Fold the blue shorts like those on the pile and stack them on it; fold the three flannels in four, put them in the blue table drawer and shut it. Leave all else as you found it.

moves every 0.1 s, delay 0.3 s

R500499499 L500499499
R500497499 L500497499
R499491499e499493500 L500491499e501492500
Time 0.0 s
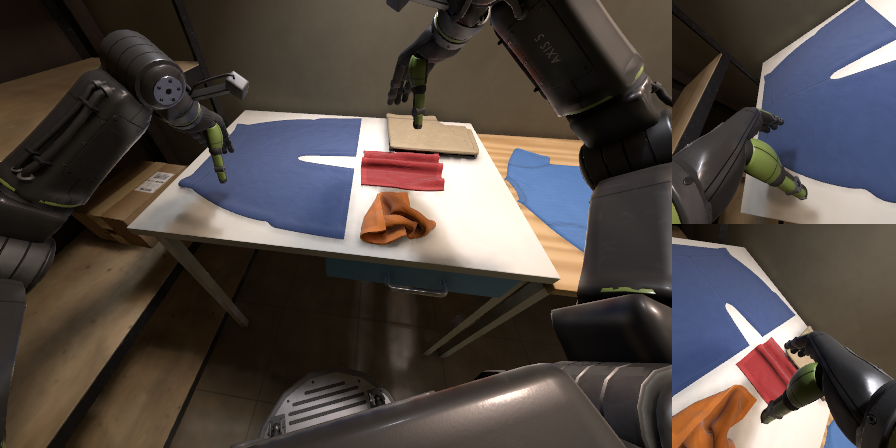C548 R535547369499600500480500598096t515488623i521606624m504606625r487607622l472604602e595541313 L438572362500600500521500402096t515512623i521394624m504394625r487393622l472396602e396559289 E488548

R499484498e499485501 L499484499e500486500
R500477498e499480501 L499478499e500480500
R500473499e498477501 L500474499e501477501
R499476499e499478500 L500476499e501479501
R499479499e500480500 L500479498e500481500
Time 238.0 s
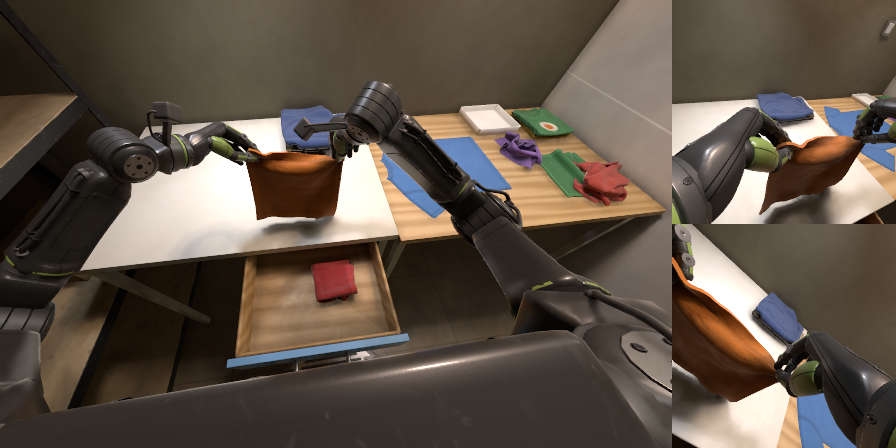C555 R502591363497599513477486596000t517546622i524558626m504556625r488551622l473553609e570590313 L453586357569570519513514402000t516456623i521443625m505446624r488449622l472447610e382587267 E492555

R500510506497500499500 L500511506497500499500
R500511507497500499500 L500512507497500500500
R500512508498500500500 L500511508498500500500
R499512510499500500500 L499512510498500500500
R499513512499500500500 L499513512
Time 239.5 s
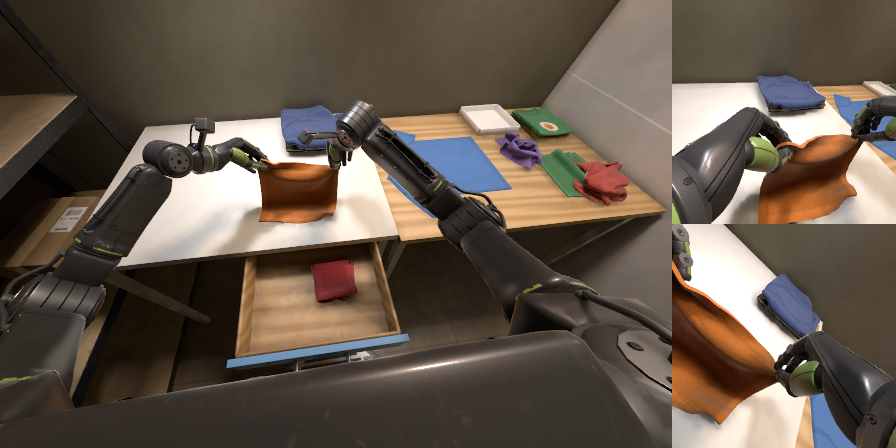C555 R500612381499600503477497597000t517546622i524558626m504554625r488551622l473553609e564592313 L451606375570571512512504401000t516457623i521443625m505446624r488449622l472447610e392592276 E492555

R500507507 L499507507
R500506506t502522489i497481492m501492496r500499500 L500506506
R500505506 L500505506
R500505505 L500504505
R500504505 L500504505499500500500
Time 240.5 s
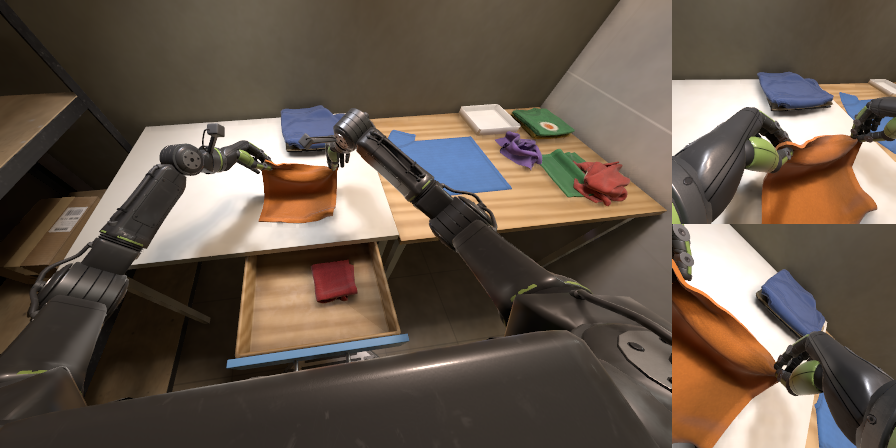C555 R499620389499600503477497597000t517547622i524558626m504555625r488549622l473552609e561593313 L450614382570571511512503401000t516457623i521443625m505446624r488449622l472447610e397593280 E492555

hold
R501499499
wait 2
R501498501
R500497502 L500499500
R500496504 L500499501
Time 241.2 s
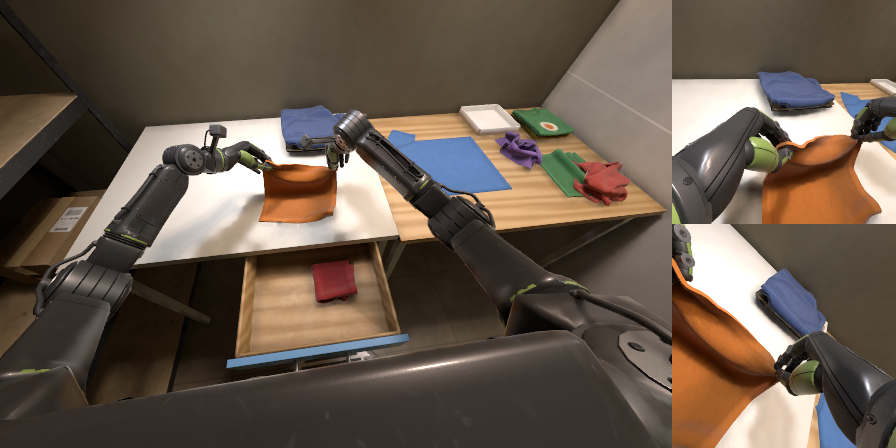C555 R499621390499600503477497597000t517547622i524558626m504554625r488549622l473552609e560592313 L450615384570571511512503401000t516457623i521443625m505446624r488449622l472447610e398594281 E492555

R500496505 L500498502
R500496506 L500498502
R500496507 L500499502
R500495508 L500499503
R500495508 L501499503
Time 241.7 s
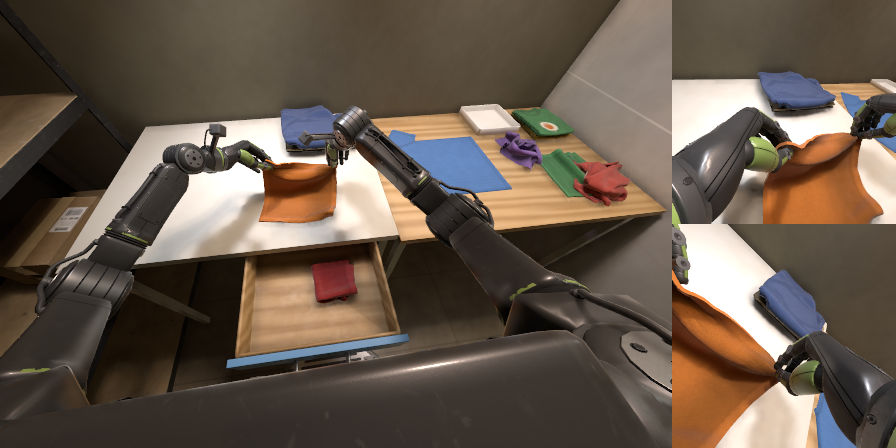C555 R499620393499600503477497597000t517547622i524558626m504554625r488549622l473552609e558591315 L449615385570571511512503401000t516457623i521443625m505446624r488449622l472447610e399593282 E492555

R500495508 L500499503
R500495508 L500499503
R500495508 L500498503
R500495507 L500499502
R500495506 L500499502
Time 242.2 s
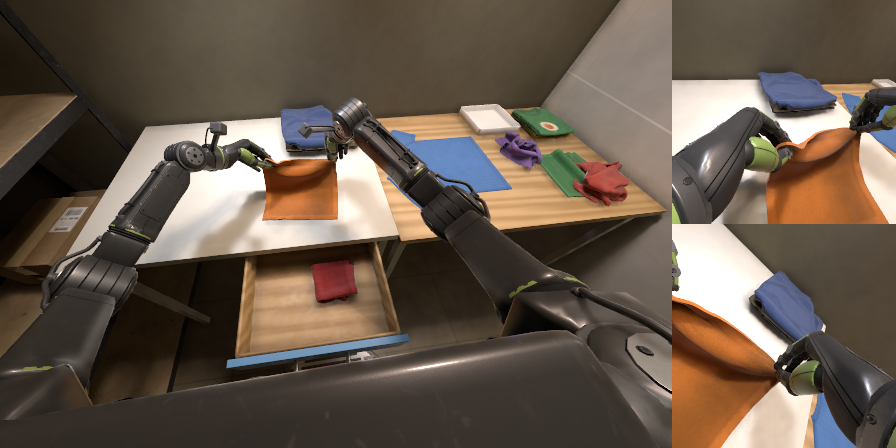C555 R498618398499600503477497597000t517547622i524558626m504555625r488549622l473552609e555587316 L449615387570571511512503401000t516457623i521443625m505446624r488449622l472447610e401593284 E492555

R501496506 L500499502
R501497504
R500497503 L501499500
L501498500
hold
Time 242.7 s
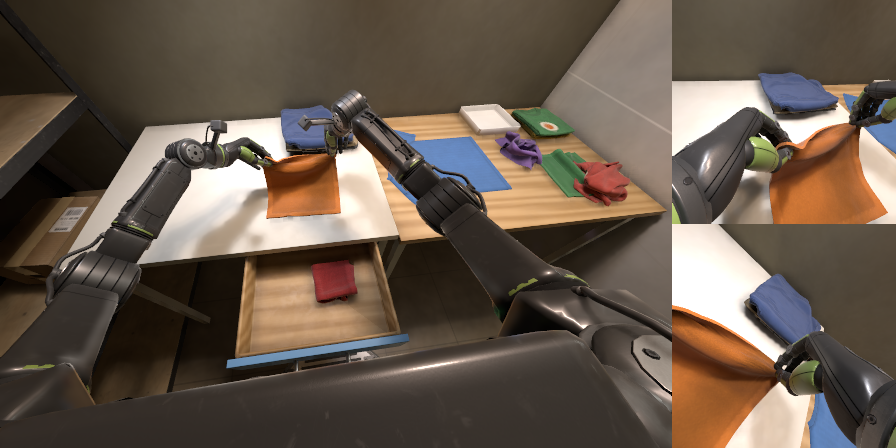C555 R498616401499600503477497597000t517547622i524558626m504554625r488549622l473552609e553584318 L448615389570571511513503401000t516457623i521443625m505446624r488449622l472447610e402592285 E492555

hold
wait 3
R501499497501500500500 L500500499501500500500
R501500496 L500501498
R502502495501500500500 L500501498501500500500
R501502494502500501500 L500501498502500500500
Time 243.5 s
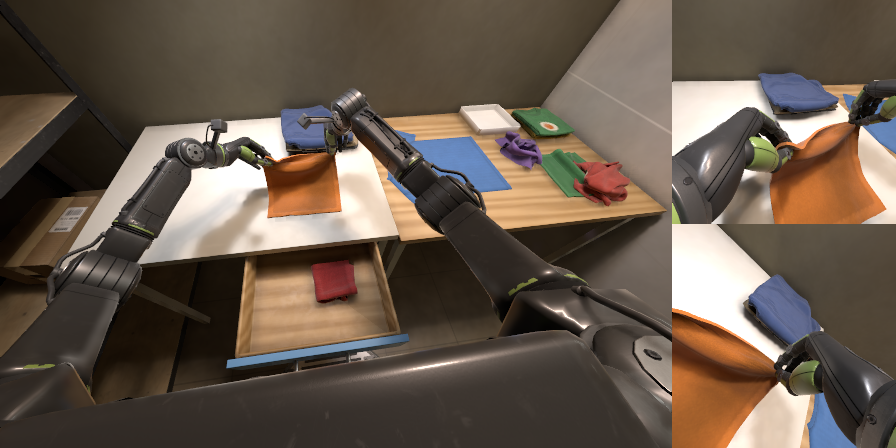C555 R498616402499600504477496597000t517547622i524558626m504554625r488549622l473552609e552584318 L448615389570571511513503401000t516457623i521443625m505446624r488449622l472447610e402592285 E492555

R501502493502500501500e507504498 L500502497
R502502493502500500500 L500502497502500501500
R502503492502500500500 L500502497
R501503491502500501500 L500503496502500500500
R501503490503500501500 L500503495502500500500
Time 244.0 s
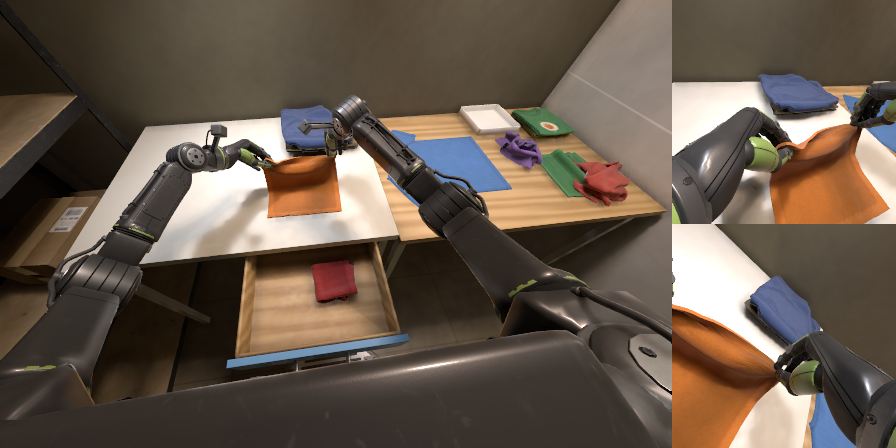C555 R498617400499600507477493597000t517547622i524558626m504554625r488549622l473552609e556587317 L448617388570571513512506401000t516457623i521443625m505446624r488449622l472447610e401594283 E492555

R502503489503500501500 L501503494503500500500
R502503488504500501500 L501502493504500501500
R502503487506500502500 L500503491505500501500
R502503485507500502500 L500502489507500501500e492505488
R502503484507500502500 L501502487507500501500
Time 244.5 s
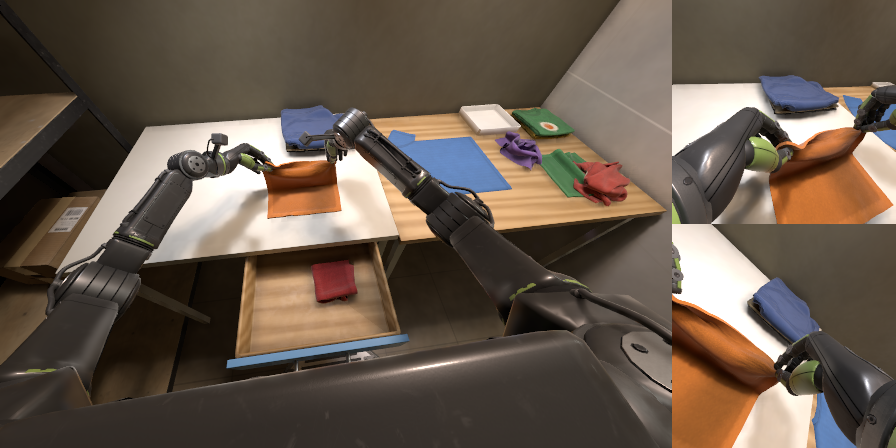C555 R498619396497599511477489597000t517547622i524558626m504554625r488549622l473552609e559591314 L448619387569570516512510401000t516457623i521443625m505446624r488449622l472447610e401596281 E492555

R502502483507500502500 L501501485507500501500
R503503483507500502500 L502502484507500501500
R502503484508500502500 L502503485507500501500r500501500
R502504485508500502500 L501503485507500500500
R502506486507500502500 L501504486507500500500
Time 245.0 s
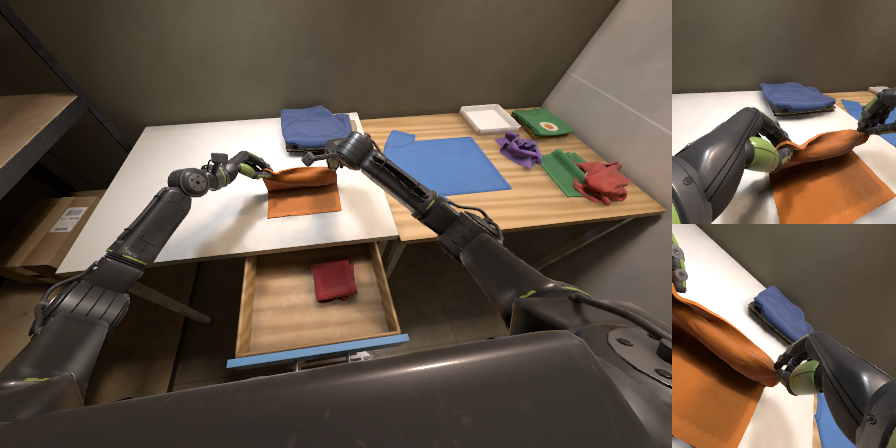C555 R499621388494597525478474594000t517547622i524558626m504554625r488549622l473552609e568601306 L448621381568569525512523404000t516456623i521443625m505446624r488449622l472447610e395600271 E492555

R502507487507500501500 L501506487506500501500
R501507487507500501500l500499500 L501507488506500501500
R502508488507500502500 L501507488506500501500
R502508489507500502500e508509487 L501507489506500501500
R502508489506500502500 L502507489505500501500
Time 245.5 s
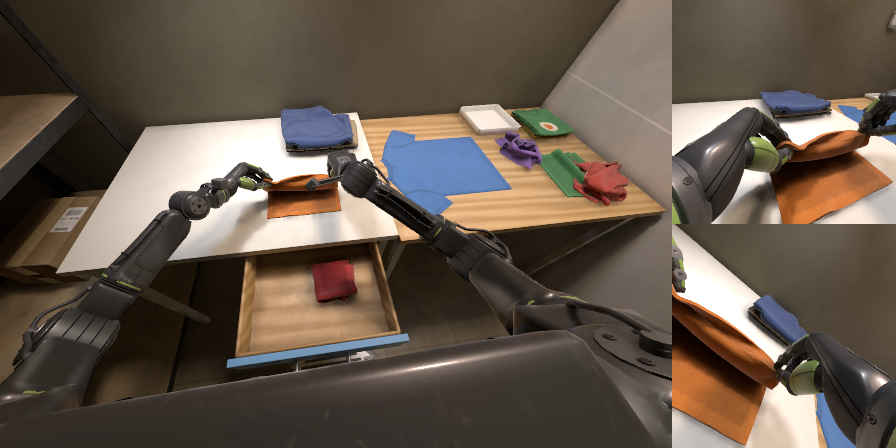C555 R499624382491592538479461590000t518547622i524558626m504554625r488549622l473552609e572607300 L448623374567566533512534407000t516456623i521443625m505446624r488450622l472447610e393604264 E492555

R501508490506500502500 L502507490505501500500
R502509491506500501500 L501507491504501500500
R501508492505500501500 L501507493503500501500
R501507493504500501500 L502507493503500501500
R502507494503500501500 L502506493
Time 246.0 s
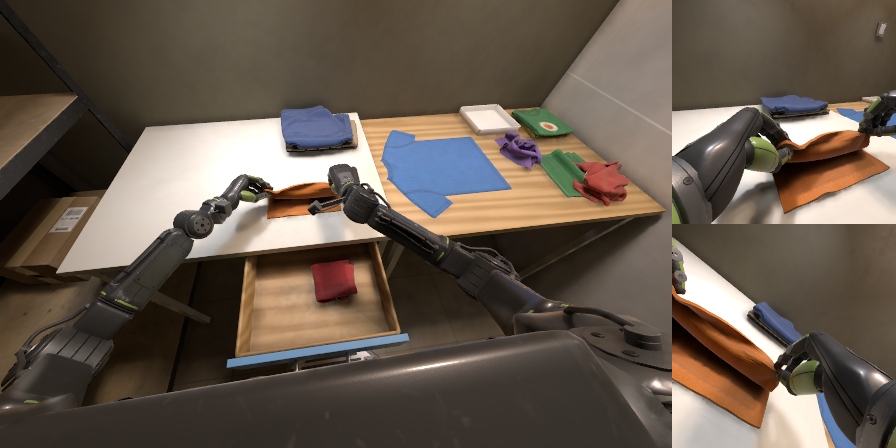C555 R500629376488586549481450584000t518547622i524558627m504554625r488549622l473551609e575612292 L448628369566563540511544411000t516456623i521443625m505446624r488450622l472447610e392606258 E492555

R502507494503500501500 L501506494502500500500i499517493e499500496
R502507494503500501500 L502506494502500500500e502504496
R501507495503500501500 L501505495502500500500
R501506496503500501500 L502503496
R501504496 L501503496501500500500
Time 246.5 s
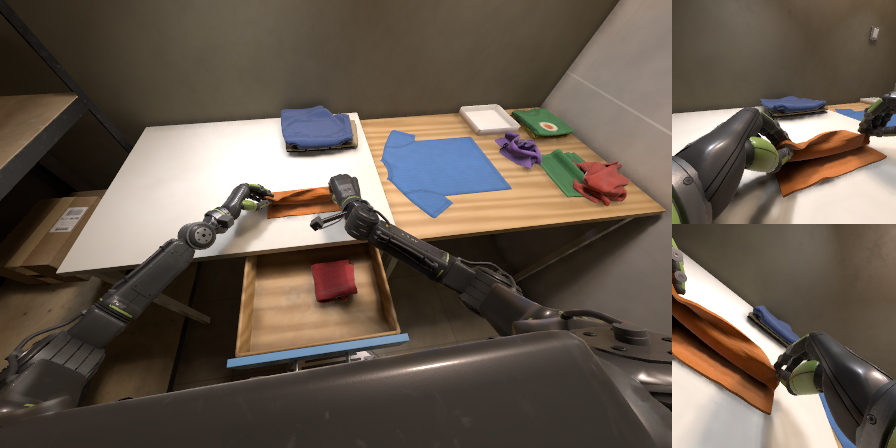C555 R500634373487582556481443580000t518547622i524558627m504554625r488549622l473551609e577617285 L448633366566562543511549414000t516456623i521443625m505446624r488450622l472447610e391606255 E492555

R501504497502500500500 L501503497502500500500
R501503498502500500500 L501503497
R501502498
R501500499
hold
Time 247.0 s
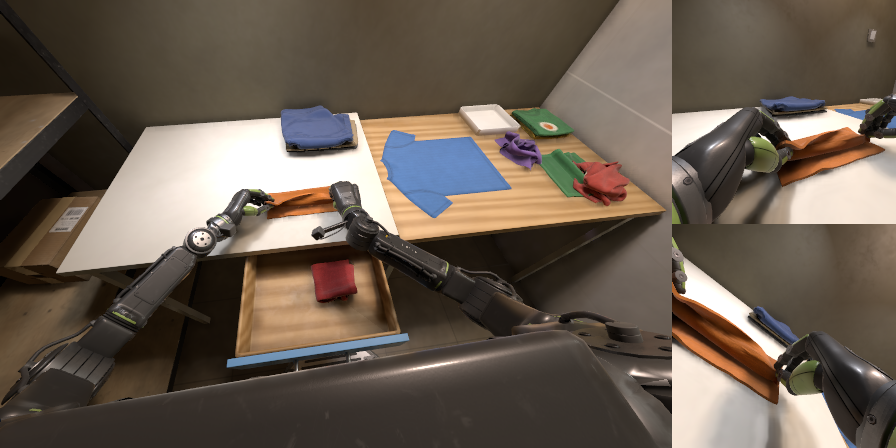C555 R500637371486579559482439577000t518547622i524558627m504554625r488549622l473551609e577619283 L448635364566561545511551415000t516456623i520443625m505446624r488450622l472447610e394611252 E492555

hold
hold
hold
L501498500
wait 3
R500496501 L500496501
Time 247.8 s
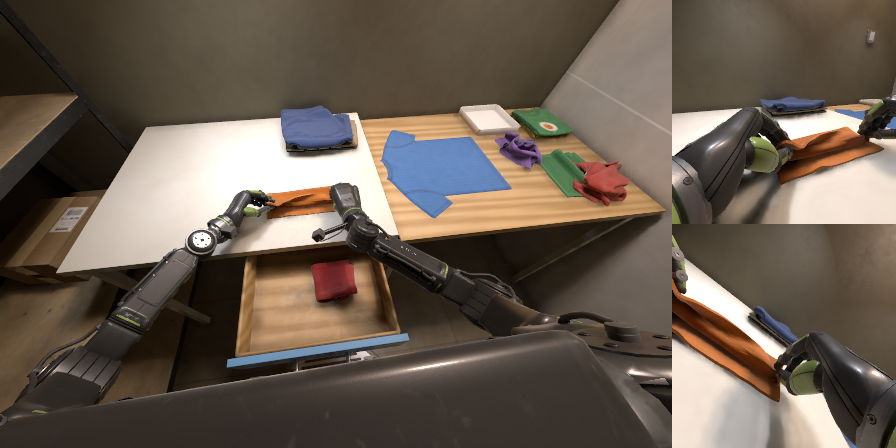C555 R500638371486579560482439577000t518547622i524558627m504554625r488549622l473551609e577619282 L449636364566560545511551415000t516456623i520443625m505446624r488450622l472447610e395612252 E492555

R500492503 L500492502
R500490504 L500490504
R500489505 L500489505499500500500
R500489506 L500489506e492489510
R500489507 L499489507e499495508
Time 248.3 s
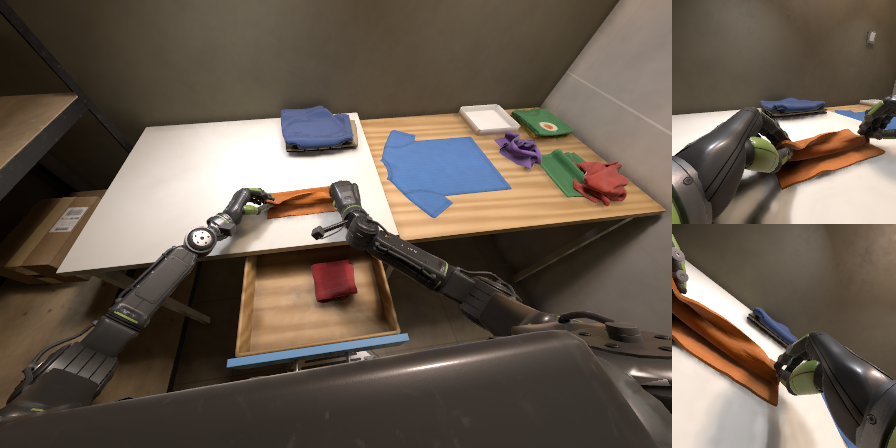C555 R500635373486579560482439577000t518547622i524558627m504554625r488549622l473551609e576618283 L449633366566560545511551415000t516456623i520443625m505446624r488450622l472447610e393609254 E492555

R499492508 L499492508499500500500e502498508
R499495509 L499494509
R499497510 L500497510
R499497511e497495509 L499497511
R500498508501500500500 L500498508
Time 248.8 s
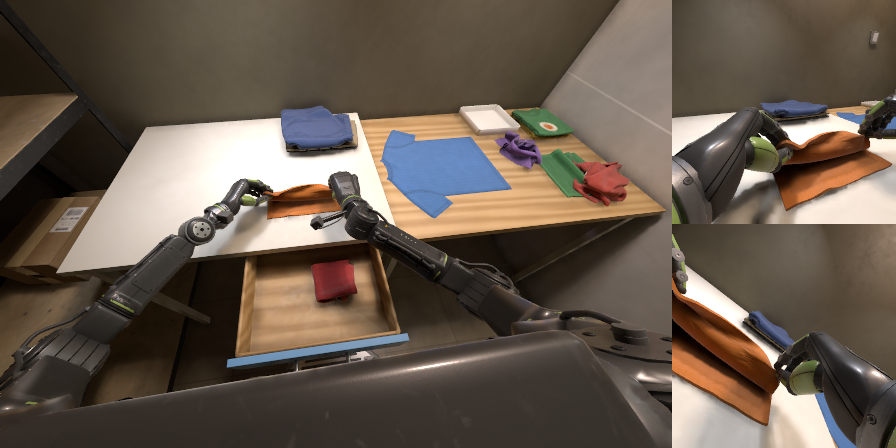C555 R500631376486579560482439577000t518547622i524558627m504554625r488549622l473551609e576617287 L448629369566561544511550414000t516456623i520443625m505446624r488450622l472447610e391606257 E492555

R501499504 L500499504
R501502500 L501501500501500501500
R501504496501500501500 L501503496502500501500
R501507493502500501500 L501506494502500500500
R501508492 L502508492
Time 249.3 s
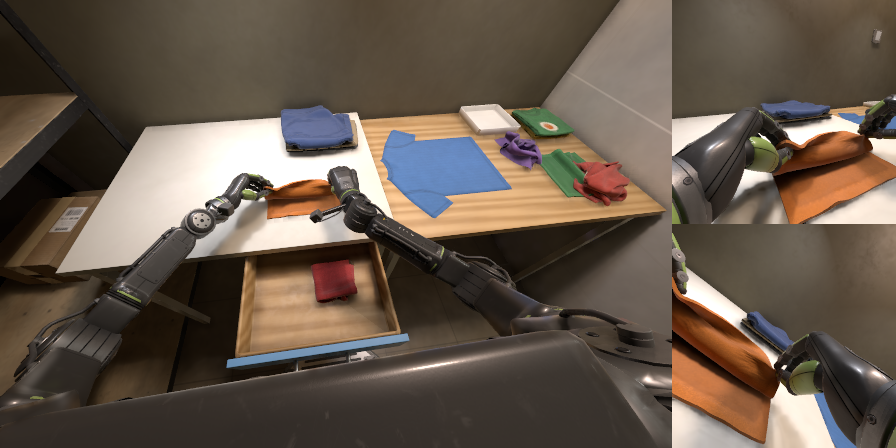C555 R499631381486579560482438577000t518547622i524558627m504554625r488549622l473551609e574615289 L447629374566561544511550414000t516456623i520443625m505446624r488450622l472447610e394607261 E492555

R502509492501500500500 L502508491501500500500
R502509491501500500500 L502508491
R502508491 L502507491501500500500
R501506493501500500500 L501505493
R501503496 L501502496
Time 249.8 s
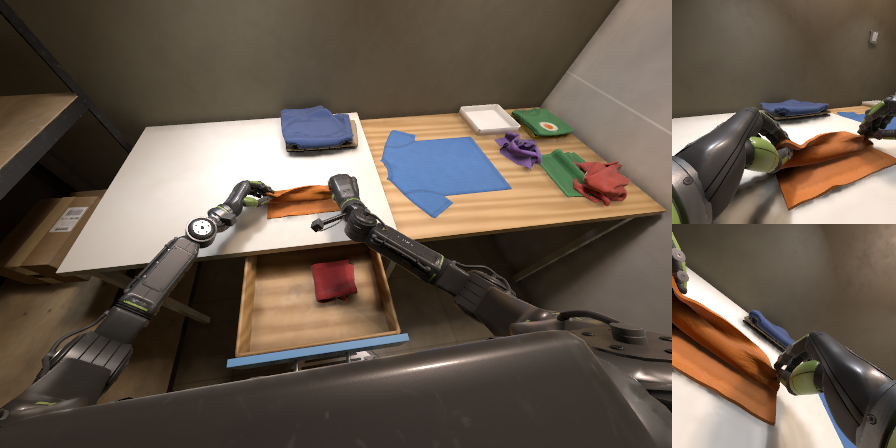C555 R500636377486577562482436575000t518547622i524558627m504555625r488549622l473551609e574618285 L448634370566560545511552415000t516456623i520443625m505446624r488450622l472447610e398612256 E492555

hold
L500499499
hold
R501499499
hold
Rt501518491i496482493m501493497l499501500
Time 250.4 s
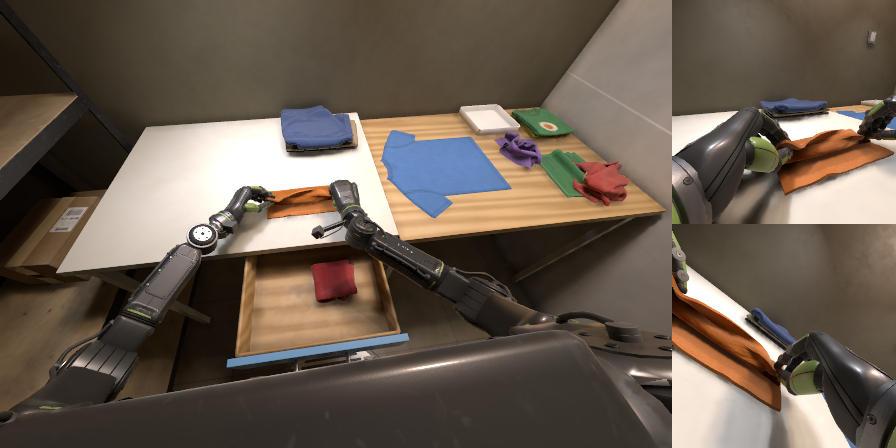C555 R500638375486577563482436575000t518547622i524558627m504554625r488549622l473551609e575619283 L448636368566560546511553416000t516456623i520443625m505446624r488450622l472447610e399614254 E492555

R501498498t499508496i496489495m500497498r499504500l499505500
R501497498t498490501i497501498m500506500r500510500l499511501
R501497498t498483503i498505499m500509501r500513500l500513500
R501497497t498480503i499507499m501511501l500511500
Rr500507500
R501497497i500505500m500504500r500506500l500505500
R501497497
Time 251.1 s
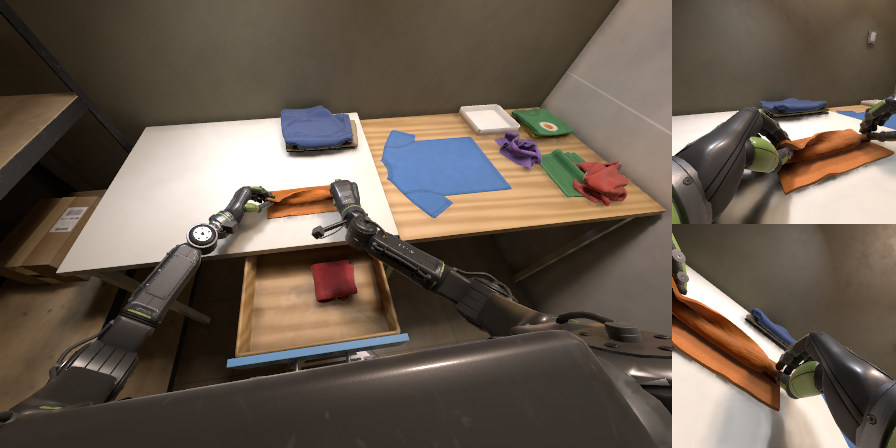C555 R500637375486577563482436575005t516539623i521559625m504560625r488558622l472561610e575619283 L448636368566560546511553416000t516456623i520443625m505446624r488450622l472447610e399614254 E492555

R501497497t500498500i500503501m500503500r500504500l500504500
Ri500502500
R501498498t500497500i500503500m500503500r500503500l500503500
R501497497
R502497497t500496500i500503500m500503500r500503500l500503500
